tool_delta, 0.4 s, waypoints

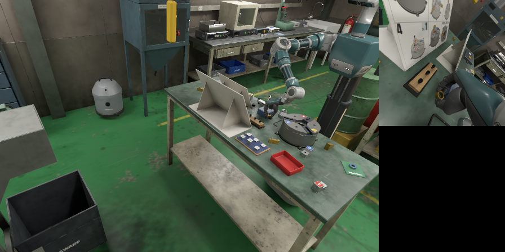R 548 731 1200, 2 100 1, -66 0 75, 14, tips 15 31 124, 24 60 126, 6 61 125, -10 43 56, -22 42 51. Base. Camera 1618, 3 58 82, 100 -6 0

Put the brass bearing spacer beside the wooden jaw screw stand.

R507495541501501501486t502515495i498492497m500494498r500499500l500500500 B500500500
